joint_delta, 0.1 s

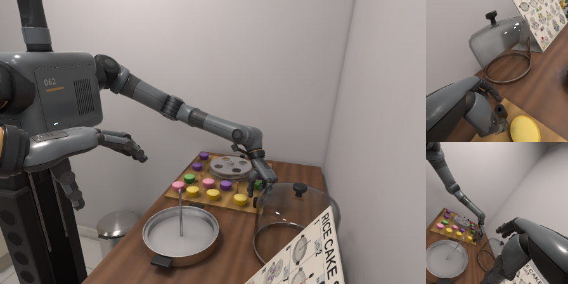R joints -7 46 35 130 109 -80 -34, 435 -290 332, 25 44 -86, 44 75 50, 96, tips 17 -13 122, 29 106 123, 6 107 125, -18 107 121. L joints 46 37 -44 66 75 -52 -4, 684 160 48, -18 -21 -96, -86 50 5, 23, tips 17 -19 124, 26 -73 125, 6 -44 75, -13 -40 67. Torso joints 762. Base. Camera 705 -627 544, -22 91 -35, 97 24 1

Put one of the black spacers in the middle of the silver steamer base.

R500500501500500500500500 L498494498490499507493500t500500500i500501500m500500499r500500500 B500500500
